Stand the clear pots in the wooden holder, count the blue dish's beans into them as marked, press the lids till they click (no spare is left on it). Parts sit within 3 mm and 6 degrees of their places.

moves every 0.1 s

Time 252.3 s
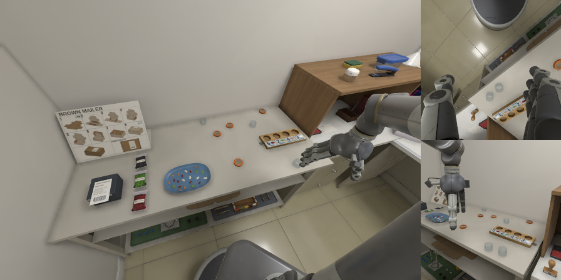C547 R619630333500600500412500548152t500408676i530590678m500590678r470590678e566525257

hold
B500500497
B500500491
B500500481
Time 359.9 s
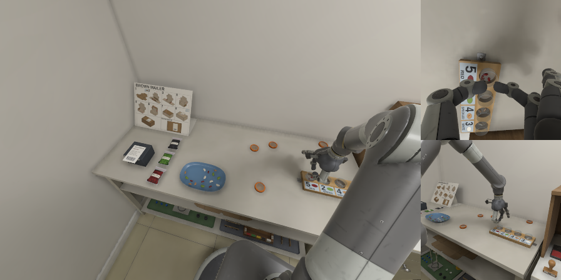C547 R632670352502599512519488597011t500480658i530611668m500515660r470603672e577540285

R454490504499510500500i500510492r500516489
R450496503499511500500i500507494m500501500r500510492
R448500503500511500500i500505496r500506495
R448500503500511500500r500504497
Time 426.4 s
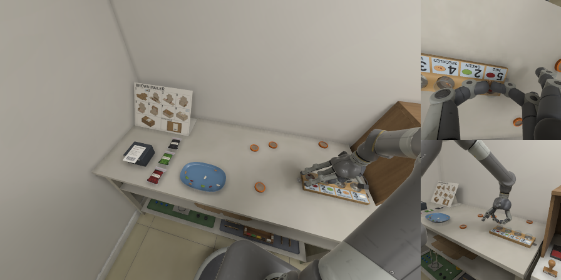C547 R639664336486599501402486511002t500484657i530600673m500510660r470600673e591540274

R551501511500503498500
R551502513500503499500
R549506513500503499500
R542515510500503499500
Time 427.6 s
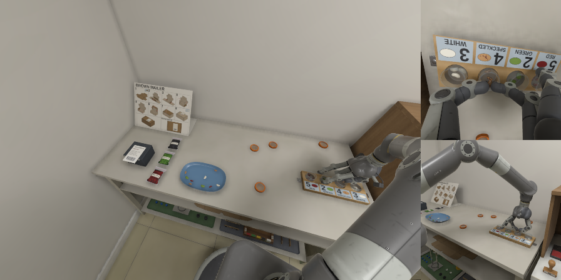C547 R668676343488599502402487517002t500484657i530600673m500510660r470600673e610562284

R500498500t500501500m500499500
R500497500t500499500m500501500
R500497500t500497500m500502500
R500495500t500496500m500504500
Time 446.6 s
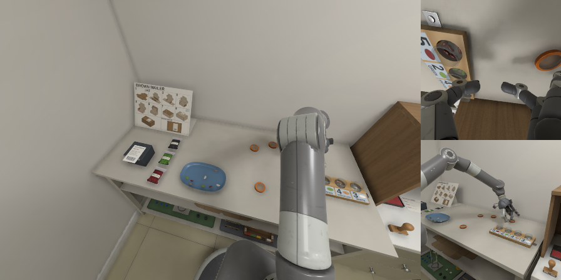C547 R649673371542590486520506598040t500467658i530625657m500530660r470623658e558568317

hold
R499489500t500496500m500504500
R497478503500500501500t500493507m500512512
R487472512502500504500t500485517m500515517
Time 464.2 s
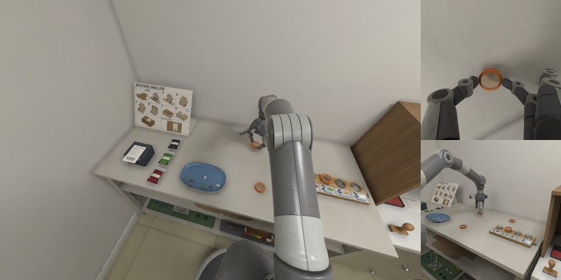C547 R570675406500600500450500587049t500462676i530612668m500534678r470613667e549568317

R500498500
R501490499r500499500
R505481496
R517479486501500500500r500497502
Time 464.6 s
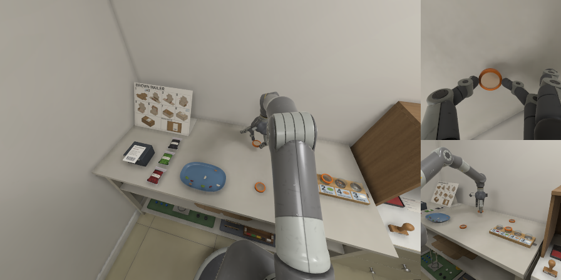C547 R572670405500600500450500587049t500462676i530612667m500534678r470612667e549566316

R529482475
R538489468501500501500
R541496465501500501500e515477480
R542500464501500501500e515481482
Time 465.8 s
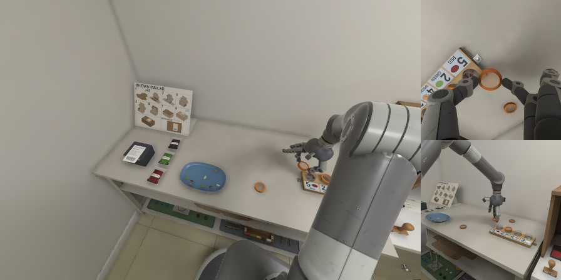C547 R625666359497600507450493586049t500462676i530612667m500534678r470611668e573544292

R535506470501501500500e515499492
R524510479
R512513489
R505509496
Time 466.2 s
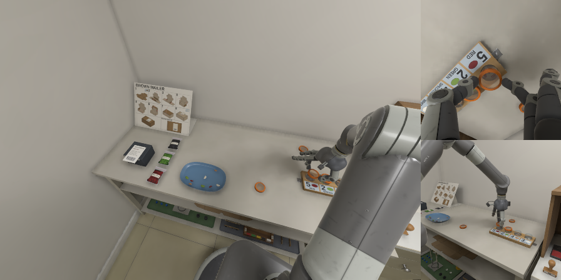C547 R634671351497600507450492586049t500462676i530612667m500534678r470611668e578544290

hold
hold
R499503500501500500500
R500505500
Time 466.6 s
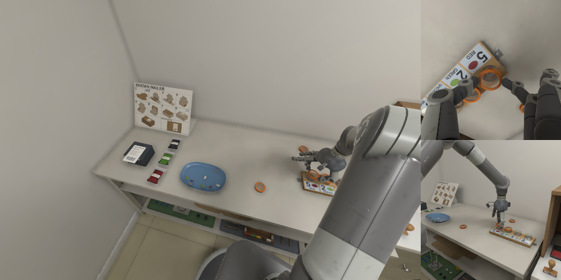C547 R634672351497600508450492586049t500462676i530612667m500534678r470611668e579545290

R500504500501499501500
R500502501
R499501501
R499501502
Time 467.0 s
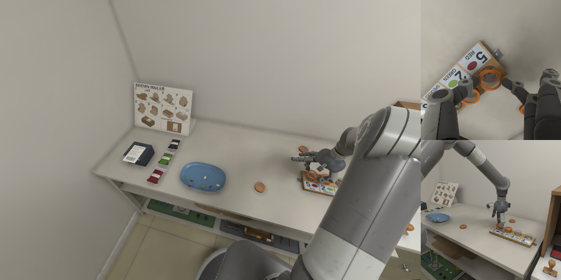C547 R634673352496600509450491586049t500462676i530612667m500534678r470611668e580545290

R499501502498500499500
R499502502496501497500
R499502501496501497500
R499502500497500498500
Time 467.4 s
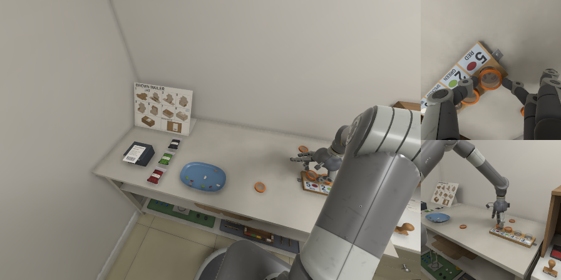C547 R634673352500600504450497587049t500462676i530612667m500534678r470611668e578546293

hold
hold
hold
R500501500t500503500i500503498m500497500
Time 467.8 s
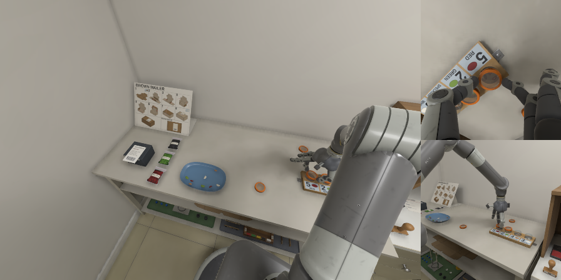C547 R634674352500600503450497587049t500462676i530612667m500534678r470611668e577547293

Rt500501500i500501499m500499500
Rt500499500i500501500m500501500
R500499500t500498500m500502500
R500494500t500496500i500499501m500503500
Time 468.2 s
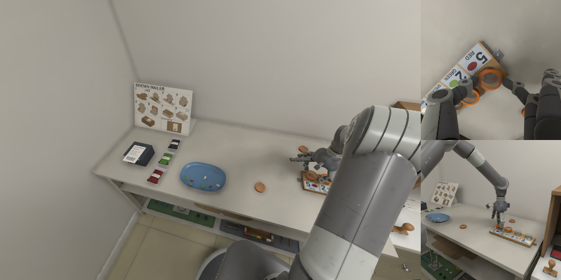C547 R634674352500600503450497587052t500461676i530613667m500536678r470611668e577547293

R499488501t500495500i500499501m500504500
R496486506500500501500i500506495m500506500r500507495
R493489513501500501500i500507494r500510492
R490495518502500502500i500510492r500511492
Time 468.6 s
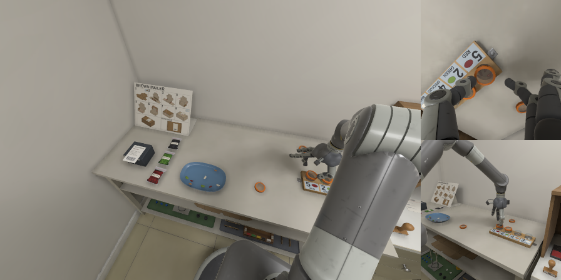C547 R631669356499600504450496586061t500457676i530614666m500541678r470618663e576545292

R489499519502500502500r500508494
R492503514501500502500i500509493r500504496
R495507508i500505495r500502498
R498508504
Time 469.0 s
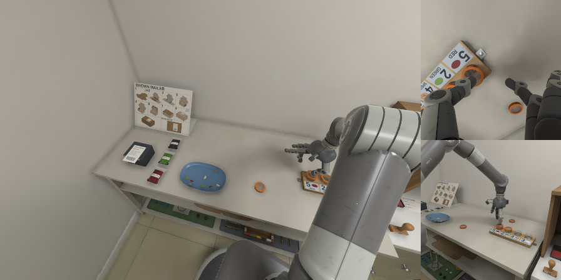C547 R628670361497600505450494586062t500456676i530622660m500542678r470624658e576548295

R499507501501500500500i500503497
R500507500i500503497
R500509499i500503497
R500512500i500503497
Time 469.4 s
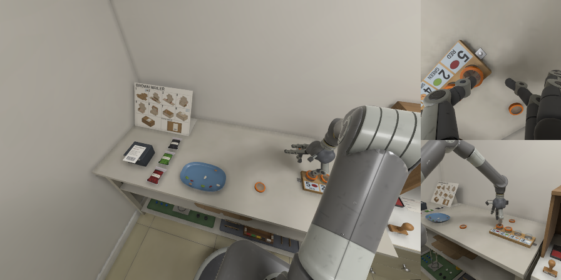C547 R629671362497600505450494587062t500457675i530619662m500542678r470625657e577548296

R499514500i500503497
R499514500t500498502i500503497
Rt500498502i500503497
Ri500507494
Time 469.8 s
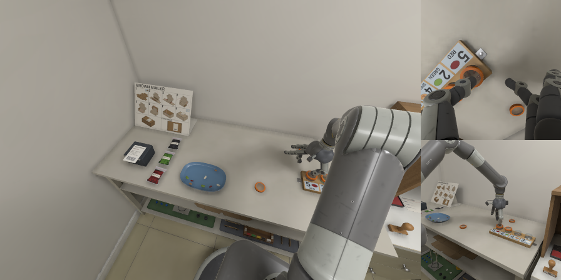C547 R629672362499600504450496587062t500457675i530617663m500542678r470625657e576549297

Rt500497502
R500512500i500508493
R500508500i500503497
R500503500t500497502
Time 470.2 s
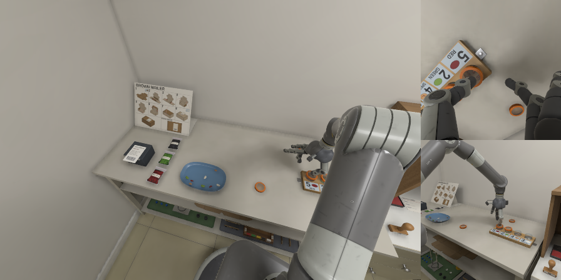C547 R628672362498600504450496587063t500456676i530625657m500542678r470625657e576549297

R500498499t500497502
R498495498
R489493495
R478492493t500501499
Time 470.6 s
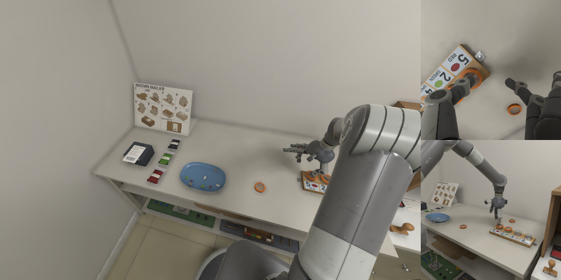C547 R625669360497600506450493586065t500453677i530625657m500542678r470625657e575546294

R466494489500500500500t500502499e478484489
R458496485498500499500
R452497484
R451498483
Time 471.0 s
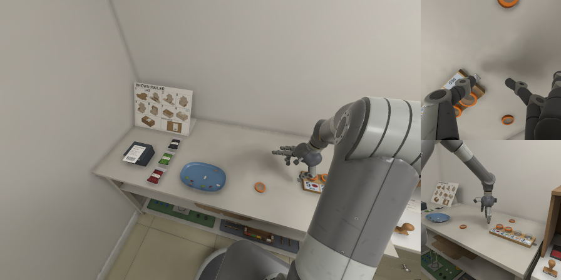C547 R606668354498600505450495587063t500455676i530625657m500542678r470625657e565539288

R451500483498499500500
R450501483
R449500483498500499500
R450500483498500499500
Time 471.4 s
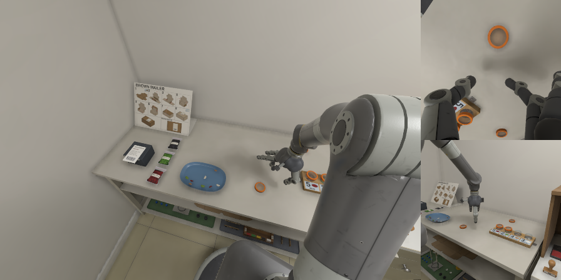C547 R587668347499600503450497586063t500455676i530625657m500542678r470625657e555532279

R451504483498500500500
R454511485498500500500
R464521488
R475530491499500500500
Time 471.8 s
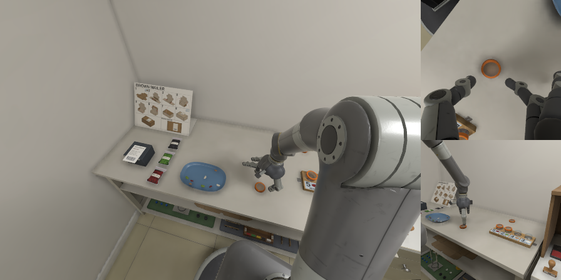C547 R566674340500600501450500586063t500455676i530625657m500542678r470625657e548531277

R488529496
R497522499
R500512500
hold
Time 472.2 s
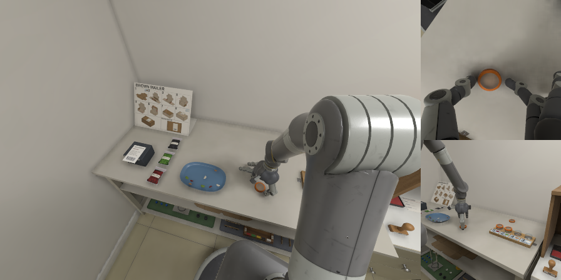C547 R564683340500600500450500586063t500455676i530625657m500542678r470625657e547534283

hold
R501501500t500505500m500496500
R501502500m500495500
Rt500506500
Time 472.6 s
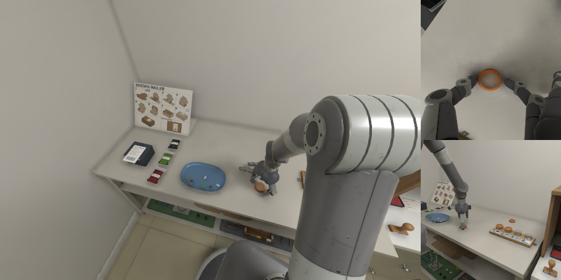C547 R564683340500600500450500586059t500457676i530625657m500539678r470625657e548534283

Rt500506500m500495500
Rt500506500m500495500
Rt500506500m500495500
R500501500t500506500m500495500
R500499500t500506499m500499500
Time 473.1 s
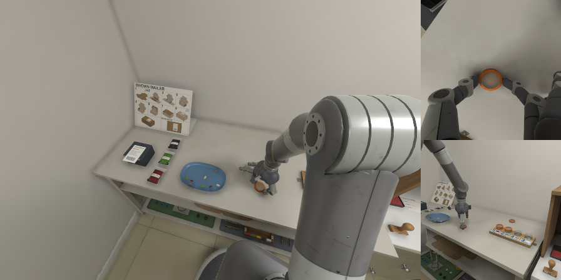C547 R564682340500600500450500586049t500462677i530625657m500535678r470625657e547534283

R500494500t500503499i500498502m500495499r500498502
R500488500i500493506r500494505
R500483500t500503499i500493506m500492498r500493506
R500483500i500493506r500493505
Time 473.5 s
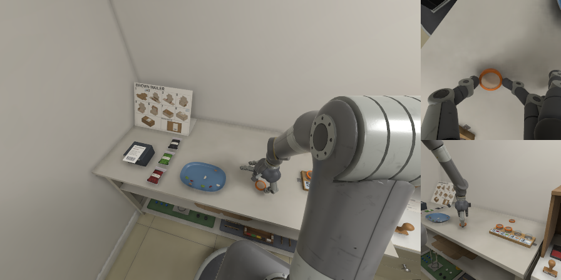C547 R564677340500600500450500586048t500463676i530619662m500534678r470619662e547532279

R500490500i500494505m500494499r500493505e495497494
Rr500494504e495499499
Ri500499501r500495503
hold
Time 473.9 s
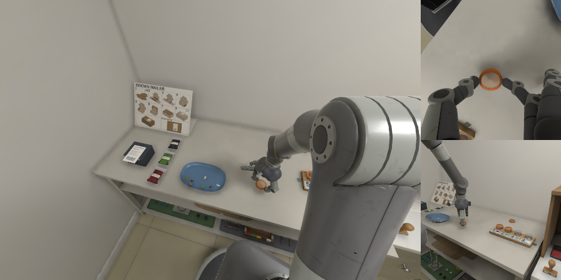C547 R564675340500600500450500586048t500463676i530615665m500534678r470612667e546531278

R500498500
R501489500i500501499r500499501
R505481500
R520479500
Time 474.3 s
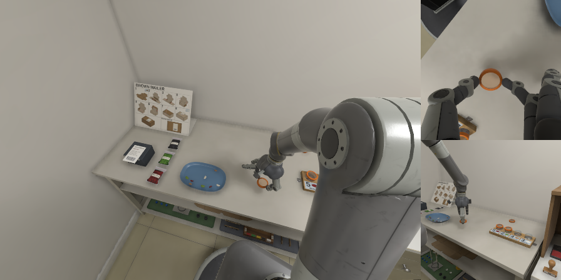C547 R566670340500600500450500586048t500463676i530614666m500534678r470610668e547530275

R536483501
R547490501501500500500
R552495501
R553498501501500501500
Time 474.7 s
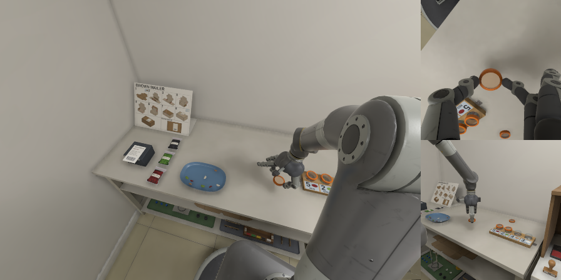C547 R587666340499600502449498586048t500463676i530613667m500534678r470610668e553529274

R553500502
R553501501501501500500
R553500501
R553500501502500500500
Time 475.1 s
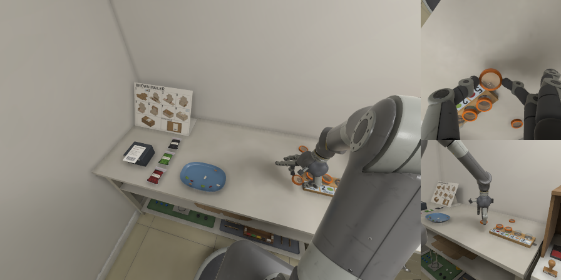C547 R610666341498600503450497587048t500463676i530613667m500534678r470610668e562533279

R554500501
R554500501
R553500501501500500500e523514513
R553500501502500500500
